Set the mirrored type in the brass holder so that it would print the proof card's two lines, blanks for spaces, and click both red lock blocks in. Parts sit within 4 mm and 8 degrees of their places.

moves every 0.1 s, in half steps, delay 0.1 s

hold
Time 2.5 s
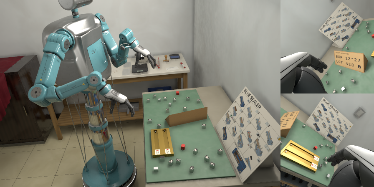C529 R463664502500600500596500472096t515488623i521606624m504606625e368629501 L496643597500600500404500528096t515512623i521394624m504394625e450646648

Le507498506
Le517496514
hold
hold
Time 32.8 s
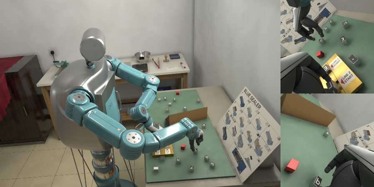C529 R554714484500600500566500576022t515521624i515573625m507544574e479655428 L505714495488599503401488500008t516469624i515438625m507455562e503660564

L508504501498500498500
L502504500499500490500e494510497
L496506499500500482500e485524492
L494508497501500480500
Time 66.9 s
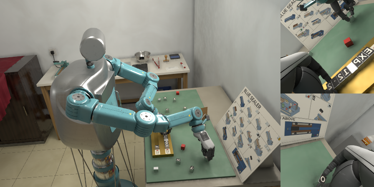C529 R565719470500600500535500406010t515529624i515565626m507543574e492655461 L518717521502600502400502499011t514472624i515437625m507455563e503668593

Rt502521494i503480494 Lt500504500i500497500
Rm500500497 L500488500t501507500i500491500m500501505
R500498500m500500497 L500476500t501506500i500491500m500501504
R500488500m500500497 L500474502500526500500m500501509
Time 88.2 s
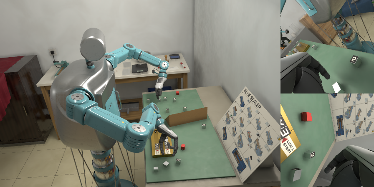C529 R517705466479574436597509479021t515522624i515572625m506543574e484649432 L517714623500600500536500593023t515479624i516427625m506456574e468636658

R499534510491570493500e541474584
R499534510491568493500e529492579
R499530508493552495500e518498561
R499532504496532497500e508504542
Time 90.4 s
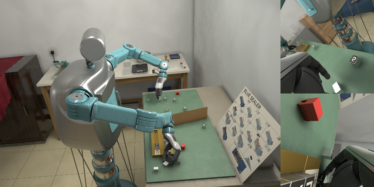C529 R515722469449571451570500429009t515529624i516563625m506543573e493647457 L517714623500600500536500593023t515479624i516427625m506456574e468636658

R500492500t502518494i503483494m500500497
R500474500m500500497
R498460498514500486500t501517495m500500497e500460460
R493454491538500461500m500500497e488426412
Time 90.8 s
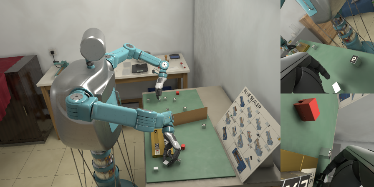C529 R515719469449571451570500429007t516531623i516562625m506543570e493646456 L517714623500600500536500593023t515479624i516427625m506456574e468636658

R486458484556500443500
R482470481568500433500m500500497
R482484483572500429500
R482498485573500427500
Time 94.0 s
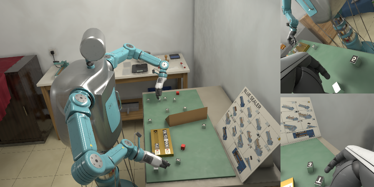C529 R511716464549573548570500428022t515521624i515573625m507544574e442652400 L517714623500600500536500593023t515479624i516427625m506456574e468636658

R518482519446500557500e624474554
R514494518444498557500
R510502516453498548500
R509504511467500534500
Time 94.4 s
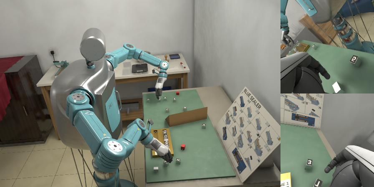C529 R513713466516598515570500429022t515521624i515573625m507544574e464647410 L517714623500600500536500593023t515479624i516427625m506456574e468636658

R505504505483500518500
hold
R500500500
hold
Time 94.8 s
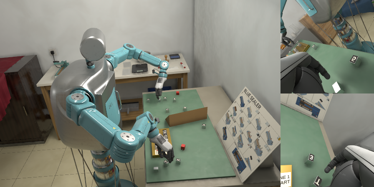C529 R513714467499600500570501429022t515521624i515573625m507544574e473647418 L517714623500600500536500593023t515479624i516427625m506456574e468636658

R500504502t500502500i500498500
R502522502t500508500i500492500
R502538502500498498500t500511500i500489500
R502530500t500505500i500494500
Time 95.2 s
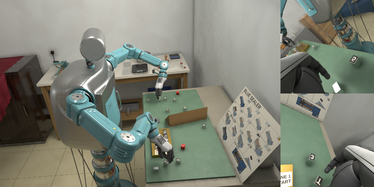C529 R513716467500600500570501429019t515523624i515571625m507544574e473648418 L517714623500600500536500593023t515479624i516427625m506456574e468636658

R500516500t501504499i501495499
Rt501510497i502490497m500500497
Rt502518494i503483494
Rm500500497
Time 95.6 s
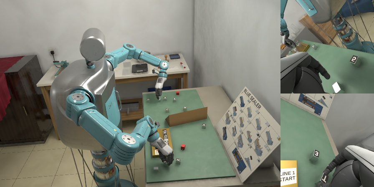C529 R514720467500600500571500429008t515530623i516563625m507544573e473650419 L517714623500600500536500593023t515479624i516427625m506456574e468636658

R500494500m500500497
R500482500m500500497e504484499
R500468502498492500500m500500497
R496452512498460500500m500500497
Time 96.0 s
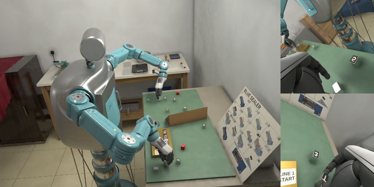C529 R514718467501600501571500429007t515531623i516563625m507544569e473649418 L517714623500600500536500593023t515479624i516427625m506456574e468636658

R493446523498428498500
R490458529499408496500m500500497e458454454
R491476533499400496500e450460453
R491488535498396498500t502516495m500500497e449466459
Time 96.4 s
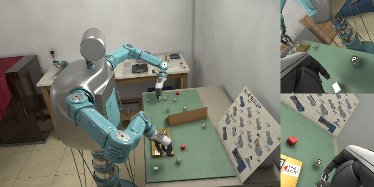C529 R512709471502600499595498468007t515531623i516563625m507544566e468640411 L517714623500600500536500593023t515479624i516427625m506456574e468636658

R489494533500394498500e452466465
R489498533503394496500e467462477
R492498531503402496500m500501499e491452493
R497498520502432498500
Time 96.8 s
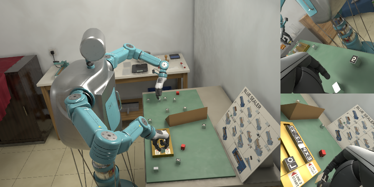C529 R510707479504600501590496544007t515531623i516563625m507544563e459633404 L517714623500600500536500593023t515479624i516427625m506456574e468636658

R500498512502462500500
R499500508502474500500
R499500506502476500500
R499500508502476500500
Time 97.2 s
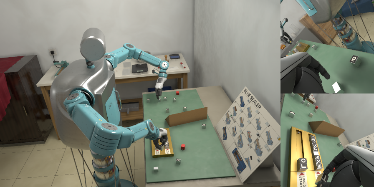C529 R509707482504600504567494574007t515531623i516563625m507545563e461625406 L517714623500600500536500593023t515479624i516427625m506456574e468636658

R499500508500476500500
R497500508500476500500
R497500508500476500500e530452534
R499500506500478500500e521470525 Le500500502
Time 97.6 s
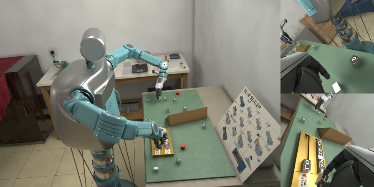C529 R509707484504600506552493585007t515531623i516563625m507545563e467616411 L517714623500600500536500593023t515479624i516427625m506456574e468636658

R501500504500480500500e507498507
R499500508500480498500e499518494
R497500508502480500500
R497500506500480500500
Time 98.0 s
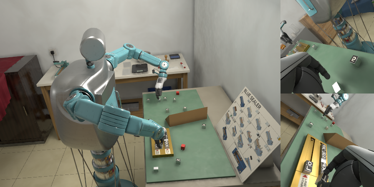C529 R509707485503600506539493592007t515531623i516563625m507545563e469614414 L517714623500600500536500593023t515479624i516427625m506456574e468636658

R499500504500482500500
R499500506500482500500
R499500506502482500500
R497500506502480500500
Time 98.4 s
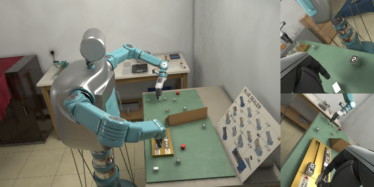C529 R509706486502600507525493597007t515531623i516563625m507545563e467623410 L517714623500600500536500593023t515479624i516427625m506456574e468636658

R497500506500480500500
R499500506500482500500
R498502512500466500500
R495504522502432500500e538536534
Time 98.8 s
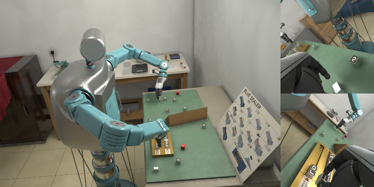C529 R508706488501600508511492599007t515531623i516563625m507545563e468628411 L517714623500600500536500593023t515479624i516427625m506456574e468636658

R494504529502406500500e562538561
R495502536504396501500e573532583
R493504535504394503500e575526599
R491506535502394502500e569518611 L500500500
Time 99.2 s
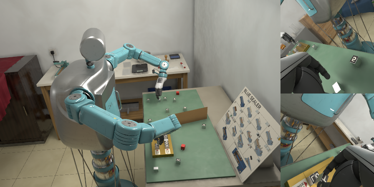C529 R507707493495599509452490587007t515531623i516563625m507545563e479635422 L517714623500600500536500593023t515479624i516427625m506456574e468636658

R491510533500398502500e560516617
R494512531500406502500e547512616
R494512525500422502500e531510597
R495512520498442502500e518508573
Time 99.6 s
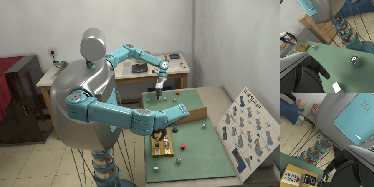C529 R505709501488599505406487530007t515531623i516563625m507545563e492639446 L517714623500600500536500593023t515479624i516427625m506456574e468636658

R496508512498462500500
R499504504500482500500
hold
Rt503516495
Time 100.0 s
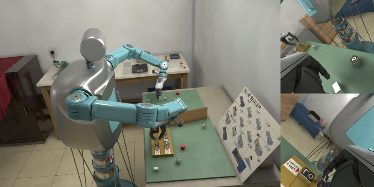C529 R504711503486599500401486500007t515531623i516563625m507545563e495640457 L517714623500600500536500593023t515479624i516427625m506456574e468636658

hold
R500506500498502500500
R498520500498504502500
R498528500
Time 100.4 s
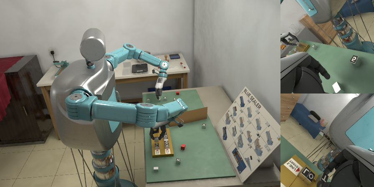C529 R504711503486599500401486501007t516531623i516563625m507545563e495641457 L517714623500600500536500593023t515479624i516427625m506456574e468636658

R500522498500502502500
R502512498
R506506501
R504504501501500494500
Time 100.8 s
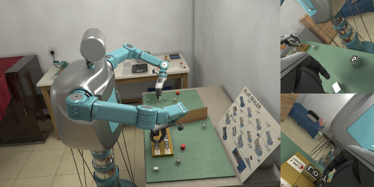C529 R504715503485599500401485503007t516531623i516563625m507545563e494644458 L517714623500600500536500593023t515479624i516427625m506456574e468636658

R498506500500500486500
R494506497501500480500
R493508495500500482500e497480475
R495506493500500488500
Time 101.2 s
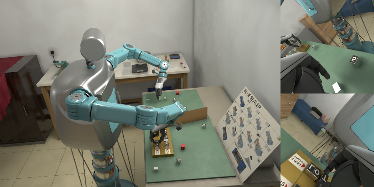C529 R504716503492600500400492502007t516532623i516563625m507545563e494642455 L517714623500600500536500593023t515479624i516427625m506456574e468636658

R497504492
R499502492
hold
hold
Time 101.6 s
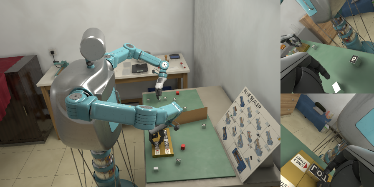C529 R504718502499600500400499502007t516532623i516563625m507545563e494640453 L517714623500600500536500593023t515479624i516427625m506456574e468636658

Rt502512497i501487496 L498518498t500499500i499501500
R500498498t501505499i500495499 L496534497500498500500t500493500i499507500
Rt500499500i500501500 L496530497t500489500i500511500
Ri501501500 L498516500t500489500i501511500
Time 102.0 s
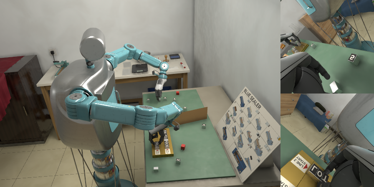C529 R504717502499600500400499502008t515531624i515563625m507545563e494640453 L517718623500600500535500594021t515478624i515428625m506456574e469637657

Rt501498500i501502500 L500506500t500498500i500503499
R500498500t501498500i501502500 Lt501493498i501508497m500500498
R500486500t500494500i500505500m500500501 L500500500t501486496i502515495m500500497
R503472496500502500500t500493500i499506500m500499505 L500496500t502482494i503517494
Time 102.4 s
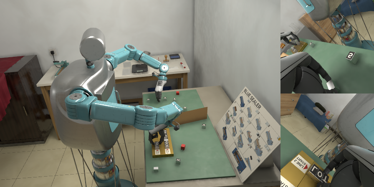C529 R504717501499600500400499502011t515529624i516566625m507545563e494640453 L517720623500600500535500594009t515471624i515436625m506456574e469637657

R518464472506508499500t500493500m500499506 L500484500m500500497
R536464446512516498500t500496501i499503501m500500506 L499468494500498500500t502482494i503516495m500500497
R548474428516522498500m499500506e479486434 L496448467500486500500m500500497
R554488419516524498500i500501500m499500506e476494440 L494438439502470500500m500500497
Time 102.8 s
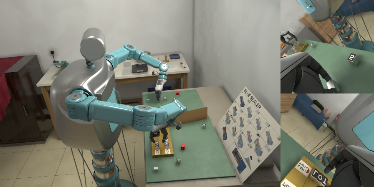C529 R508710496500600504400500508021t515522624i515572625m507544568e492637445 L517717623500600500534500594007t515469624i516438625m506456570e468636658

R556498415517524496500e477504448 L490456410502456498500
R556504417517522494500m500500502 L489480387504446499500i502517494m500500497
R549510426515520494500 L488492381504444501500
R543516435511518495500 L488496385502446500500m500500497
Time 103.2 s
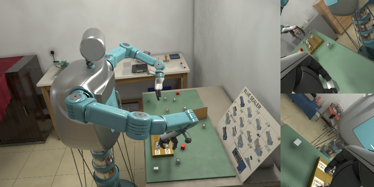C529 R520709479504598517403500526022t515521625i516573625m506544574e487637434 L515708605500600503505497600007t515469623i517437625m506456567e462634660

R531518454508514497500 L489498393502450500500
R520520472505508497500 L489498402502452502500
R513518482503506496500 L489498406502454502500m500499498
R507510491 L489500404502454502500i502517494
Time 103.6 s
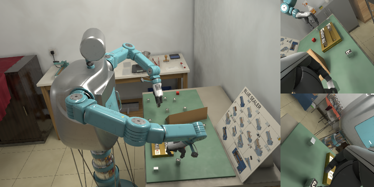C529 R527713468509597523407500536022t515521625i516573625m506544574e485642432 L512707582498600506468494595005t515467623i517439625m506456564e468635658

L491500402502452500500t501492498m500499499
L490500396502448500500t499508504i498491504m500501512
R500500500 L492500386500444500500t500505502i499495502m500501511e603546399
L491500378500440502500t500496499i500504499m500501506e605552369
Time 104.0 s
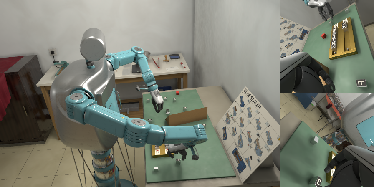C529 R528714467510597523407501537022t515521625i515573625m506544574e485642432 L510707561495600507438491578000t516459622i517447623m506456564e485642647

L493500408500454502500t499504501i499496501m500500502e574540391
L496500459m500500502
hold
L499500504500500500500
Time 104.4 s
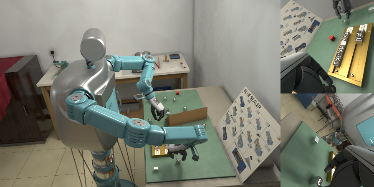C529 R528714467510597523407501537022t515521625i515573625m506544574e485642432 L508707542492600505417490555000t515464623i516442625m506457573e500649626

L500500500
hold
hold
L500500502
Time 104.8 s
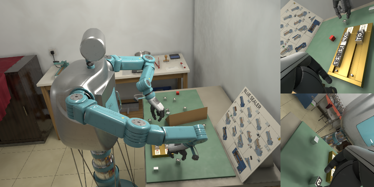C529 R528714467510597523407501537022t515521625i515573625m506544574e485642432 L508707542492600505417490555003t515466624i516440625m506456574e500649626

L505492509500502498500t500506500i499494500
L515474522503506494500t500511500i499489500
L528460544505510491500t501512500i500488500
L545456571510516487500t500508500
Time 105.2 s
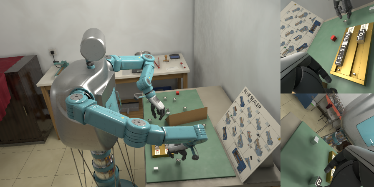C529 R528714467510597523407501537022t515521625i515573625m506544574e485642432 L510704544494600506418491557010t515471624i515435625m506456574e499647629

L556472589510518483500t500504500i500496500
L559502595511520481500
L554532590509520481500
L546552577508516483500
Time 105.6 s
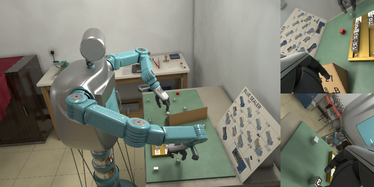C529 R528714467510597523407501537022t515521625i516573625m506544574e485642432 L521699562507599513425496566022t515479624i515427625m506456574e488640644

L534558557506512487500e466504526
L523552538503508490500
L513536522
L505518509
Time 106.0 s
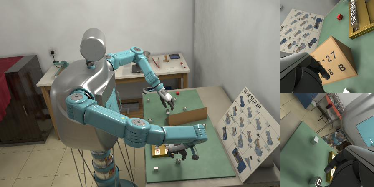C529 R528714467510597523407501537022t515521625i515573625m506544574e485642432 L530710575518597516432501573022t515479624i515427625m506456574e480641650

hold
hold
hold
L500498500502480498500t500498500i500502500
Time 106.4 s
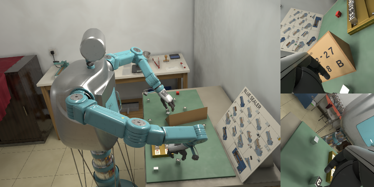C529 R528714467510597523407501537022t515521625i515573625m506544574e485642432 L530712576519597516432501573023t515479624i515427625m506456574e480642651

L500496498505458497500t501492499i501507499m500500498
L501496496505436497500t500497500i500503500m499500500
L502496498507420495500t500501500i500499500
L502498498508414497500m500500501e565536426
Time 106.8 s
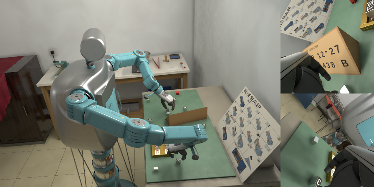C529 R528714467510597523407501537022t515521625i515573625m506544574e485642432 L530712576513596525411500545016t515475624i516431625m506457573e484646646

L502500498510412497500
L502502500510412499500
L502504500510412501500e544532415
L502504500510412503500e550496418
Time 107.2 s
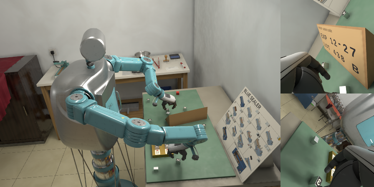C529 R528714467510597523407501537022t515521625i515573625m506544574e485642432 L530712577494594533402501482021t515478624i515428625m506456574e496654630

L502506500509414505500e555456421
L506504503507420505500e546448434
L505502505505428505500e529462450
L501504504503444505500e517478464
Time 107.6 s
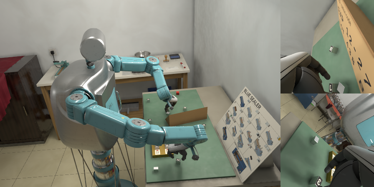C529 R528714467510597523407501537022t515521625i515573625m506544574e485642432 L530713577471592528430500428021t515478624i515428625m506456574e507649614

L500508502502460502500e510488475
L500522500502480500500e507494481
L500536500500494500500e504498482
L502536500e504500486
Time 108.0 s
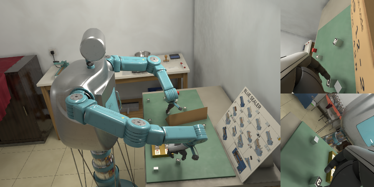C529 R528714467510597523407501537022t515521625i515573625m506544574e485642432 L529716577464591522450501413021t515478624i515428625m506456574e509645608

L500526500e503500490
L500516502e503496492
L500508500e503492494
hold
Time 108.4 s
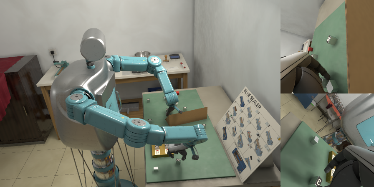C529 R528714467510597523407501537022t515521625i515573625m506544574e485642432 L530721577464591521450500413021t515478624i515428625m506456574e510645605

L500500500
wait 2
Lt500498500i500502500
Lt500492500i500507500
Lt500489500i500511500
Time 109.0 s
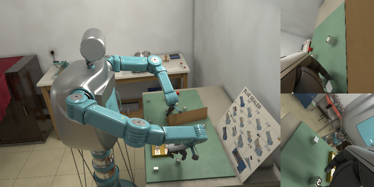C529 R528714467510597523407501537022t515521625i515573625m506544574e485642432 L530721577464591521450500413020t515478624i515428625m506456574e510644605

Lt500496499i500504499
Lt500501500i500501500
Lt500497499i500504499
Lt501489497i501512497m500500497
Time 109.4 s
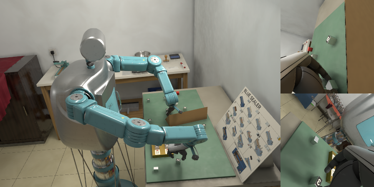C529 R528714467510597523407501537022t515521625i515573625m506544574e485642432 L530721577464591521450500413011t515471624i516435625m506456574e510644605

Lt502481495i503518494
L500498500t502482495i503517494m500500497
L500482500m500500497e502482500
L498464500498504498500i502517494m500500497e503468508
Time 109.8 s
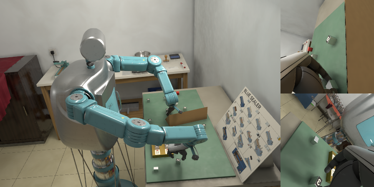C529 R528714467510597523407501537022t515521625i515573625m506544574e485642432 L530721577464591521450500413007t515469624i516438625m506456571e510644605

L484448496488524488500m500500497
L467440493475546476500m500500497
L456450494464562471500
L452468495455570474500m500500497
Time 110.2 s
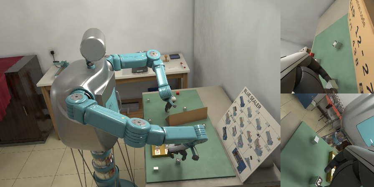C529 R528714467510597524407501537022t515521625i515573625m506544574e485642432 L527711576476596518436498423007t515469624i515438625m507456568e509636614

L452484495448574479500e421484632
L456490498446576484500m500500497e387496646
L457496502445576492500e353510641
L463500505446574499500e334522622
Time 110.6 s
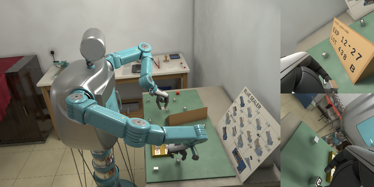C529 R528714467510597524407501537022t515521625i516573625m506544574e485642432 L518707574495599488405492470007t515469624i515438625m507456565e492632641

L475502509456560500500m500499499e364516580
L488502512469542502500e416504541
L493504509477534505500
L493504509477532505500
